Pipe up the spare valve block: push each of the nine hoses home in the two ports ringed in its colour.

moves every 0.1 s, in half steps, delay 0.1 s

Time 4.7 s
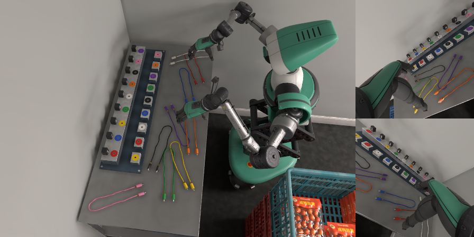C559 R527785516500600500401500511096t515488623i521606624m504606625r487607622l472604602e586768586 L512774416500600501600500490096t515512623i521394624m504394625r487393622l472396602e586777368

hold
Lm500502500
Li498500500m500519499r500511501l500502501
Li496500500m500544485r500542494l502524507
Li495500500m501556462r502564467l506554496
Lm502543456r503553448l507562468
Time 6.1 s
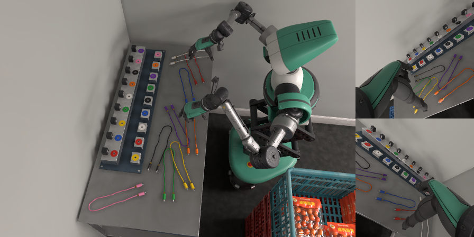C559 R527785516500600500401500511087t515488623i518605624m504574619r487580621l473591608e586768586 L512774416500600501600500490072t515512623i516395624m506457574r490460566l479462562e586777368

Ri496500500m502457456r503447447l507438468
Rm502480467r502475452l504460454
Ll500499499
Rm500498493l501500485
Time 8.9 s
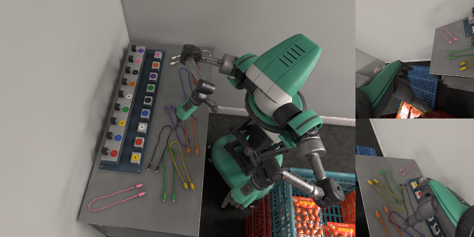C559 R504785414500600500414500450072t515488623i515605624m506543574r490540566l478539560e511768505 L552774325500600501586500551072t515512623i516395624m506457574r490460566l478461560e640777329

hold
hold
R493506520500506500500t500505501i500490501
R485514536497514499500t500510501i500485501
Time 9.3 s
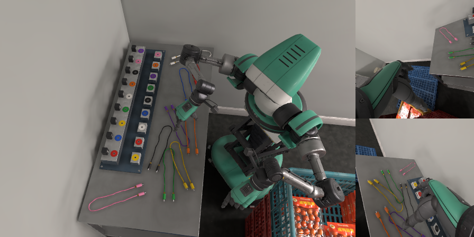C559 R504786415500600500413500451070t515489623i515603624m506543574r490540566l478539560e511769506 L552774324500600501586500551072t515512623i516395624m506457574r490460566l478461560e640777329

R485516538496524497500t500511501i500484497
R490512531496532497500t500511500i500487489
R492510523495538498500t500511495i501487483
R493510520495538498500t500512487i501490486
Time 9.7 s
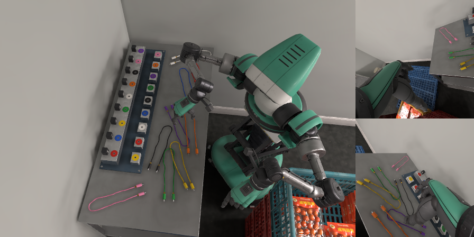C559 R501789422501600496404499471044t515503624i516581615m506543574r490540566l478539560e511770511 L552774325500600501586500551072t515512623i516395624m506457574r490460566l478461560e640777329

R491510521495538498500t501512483i501490492e506484506 Le502500499
R492510523496538500500t501509486i501490498e511468512
R491510525496538500500t501511493i501490500e513466511
R493512524496538500500t501511498i501495501e515464510
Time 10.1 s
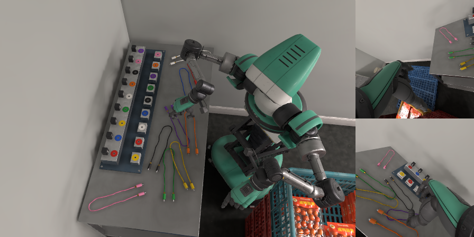C559 R499791427499600491400499499024t517517607i517569607m506543574r490540566l478539560e513765513 L552774325500600501586500551072t515512623i516395624m506457574r490460566l478461560e640776329

R492514523496538500500t501511499i500497500e515464510
R490512524496538500500t500505498i501494497m500500499r500500499l501500498e516464507
R491514525496536500500t499496500i500498500m500500501r501500500l501500499e517464506
R492516527496536500500t500499500m500500501e516470507
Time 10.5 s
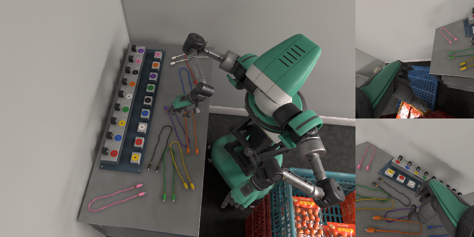C559 R497794432496599488404500527013t517526606i518564606m506543573r490540566l479539559e517758515 L552774325500600501586500551072t515512623i516395624m506457574r490460566l478461560e640777329

R491514525495538503500t500502501r500500501e516468505
R491516525495538503500t501504500e517468502
R491518525497538502500t500504499i500496498m500500499r499500500e513474499
R490518528497538502500t500502500i500501500m500501500e508484498
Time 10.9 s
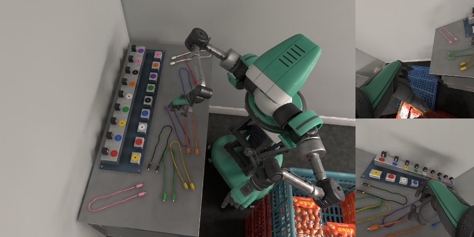C559 R494798438490598486417500556011t517528606i518564607m506543574r490540566l479539559e520752516 L552774325500600501586500551072t515512623i516395624m506457574r490460566l478461560e640777329

R490518528495538503500t500501500i500501500e510484497
R490520528495538503500m500500501e509486495
R489520526497538504500
R489518526497538504500
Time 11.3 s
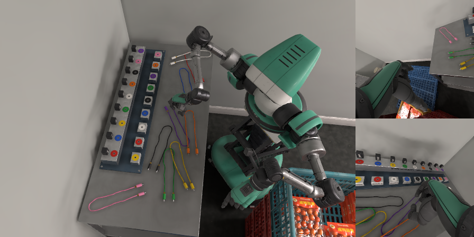C559 R492802443484598486433500575011t517528606i518566608m506543575r490540566l479539559e521750515 L552774325500600501586500551072t515512623i516395624m506457574r490460566l478461560e640777329

R491522525497536504500
R490522528497536504500
R490522528498538505500
R489524526498538505500
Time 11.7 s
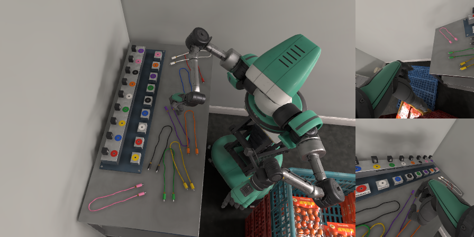C559 R490807450477597489460500591011t517528606i518566608m506543575r490540566l479539559e520752514 L552774325500600501586500551072t515512623i516395624m506457574r490460566l478461560e640777329

R491524525498538505500
R491524525498538505500e500494488
R491524525498538505500e506484485
R490524524498538505500e501492490
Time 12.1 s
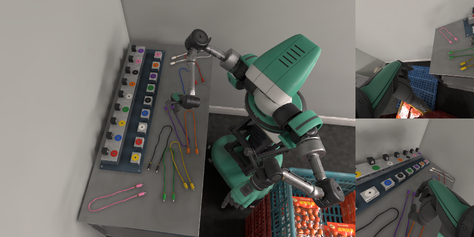C559 R488812455471596495483500599011t517528606i518566608m506543575r490540566l479539559e520751512 L552774325500600501586500551072t515512623i516395624m506457574r490460566l478461560e640777329

R490526524500538504500
R490526524500538504500
R490526524500536504500
R490526524501536506500
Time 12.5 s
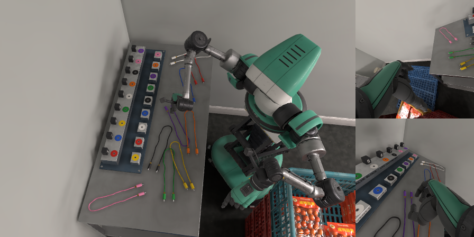C559 R485818460467594503511501599011t517528606i518566608m506543575r490540566l479539559e518753511 L552774325500600501586500551072t515512623i516395624m506457574r490460566l478461560e640777329

R492526523503538505500
R491526521503538505500
R491528521501538506500
R490528519501538506500
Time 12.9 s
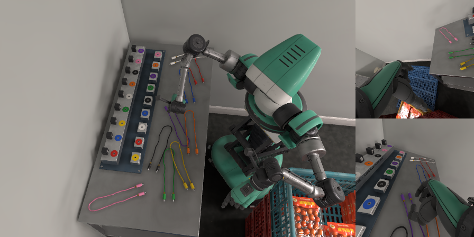C559 R483824465465593514539500592011t517528606i518566608m506543575r490540566l479539559e516757509 L552774324500600501586500551072t515512623i516395624m506457574r490460566l478461560e640777329

R492528518502538503500
R492528518502536503500e493512488
R492526518503536505500
R491526516505538504500
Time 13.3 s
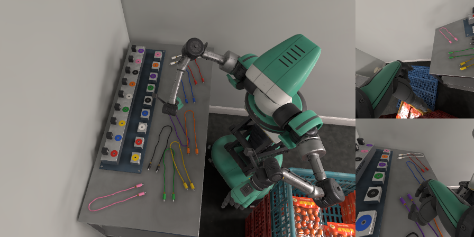C559 R481830469468591525562501578011t517528606i518566608m506543575r490540566l479539559e514760506 L552774325500600501586500551072t515512623i516395624m506457574r490460566l478461560e640777329

R492528514505538504500
R492528514504538503500e488532495
R493528516504536503500e490530499
R493532516505536504500
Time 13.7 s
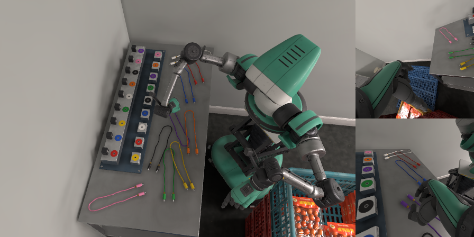C559 R480837473475589537584500555011t517528606i518566608m506543575r490540566l479539559e512766505 L552774325500600501586500551072t515512623i516395624m506457574r490460566l478461560e640777329

R491544516505534504500
R491554516504528503500
R493552513501516502500
R496542509
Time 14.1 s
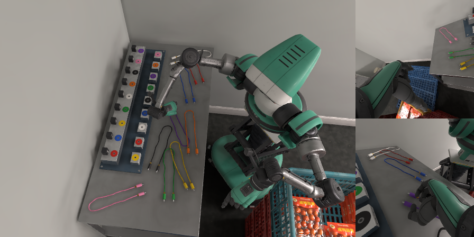C559 R478846476481588543592500540011t517528606i518566608m506543575r490540566l479539559e510772503 L552774325500600501586500551072t515512623i516395624m506457574r490460566l478461560e640777329

R500522504
R501506502
hold
hold
R494496501499502498500
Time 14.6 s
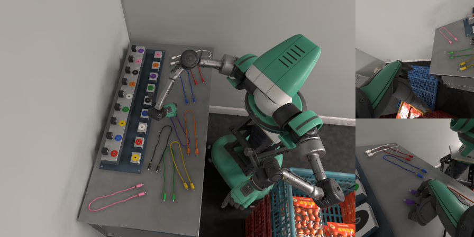C559 R478849477481588543592501540011t517528606i518566608m506543575r490540566l479539559e510774503 L552774325500600501586500551072t515512623i516395624m506457574r490460566l478461560e640777329

R488494500
R491500500502502499500
R497508499
R500514500
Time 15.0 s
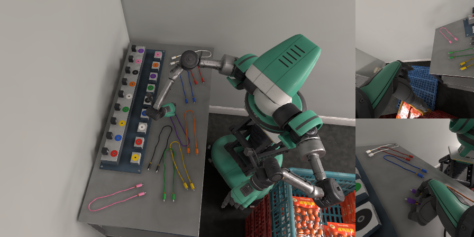C559 R476849477482588544592500538011t517528606i518566608m506543575r490540566l479539559e509775501 L552774325500600501586500551072t515512623i516395624m506457574r490460566l478461560e640777329

R500516500
R500516500
R500514500
R501512502
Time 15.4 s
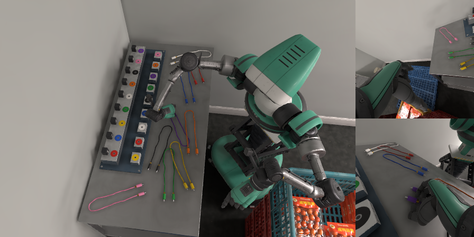C559 R476852477482588544592499539010t517528606i518564607m506543575r490540566l479539559e509776500 L552774324500600501586500551072t515512623i516395624m506457574r490460566l478461560e640777329

Rt500503500i499499501
Rt500505500i500496500
Ri500495500
Ri500495500
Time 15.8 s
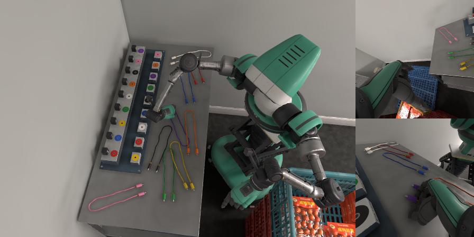C559 R476853477482588544592500539007t517532606i518563608m506543575r490540566l479539559e509777500 L552774325500600501586500551072t515512623i516395624m506457574r490460566l478461560e640777329

Rt500502500i500495500
Ri500495500
Rt501503498i501495497m500500499
Rt502514491i503486490m500500497r500501498l500501498
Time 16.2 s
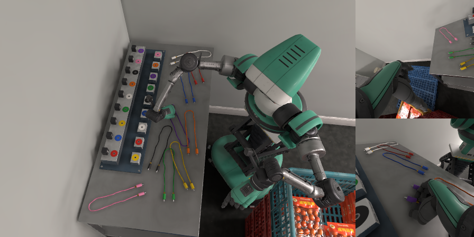C559 R476853477482588544592500539003t517533607i518559609m506543575r490540566l479539559e509777500 L552774325500600501586500551072t515512623i516395624m506457574r490460566l478461560e640777329

Rt504524483i506478482r500500497l500500497
Rt504526482i505477481m500500497
R500498500t504527481i505474480m500500497r500500497l501500498
R500492500t503524485i505477484m500500497r500500497l501501498
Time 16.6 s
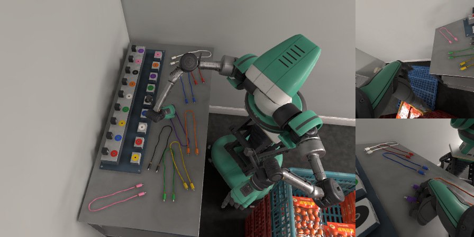C559 R476853477482588544592500539001t518535605i518558607m506543571r490540563l479539557e509777500 L552774325500600501586500551072t515512623i516395624m506457574r490460566l478461560e640777329

R500484500t502519488i505480487m500500497l501501498
R500470500t501515491i504483490m500500497r500500497l500500498
R500462500t501512493i503486492m500500497l500500498
R502474499m500500497r500501497l500500498
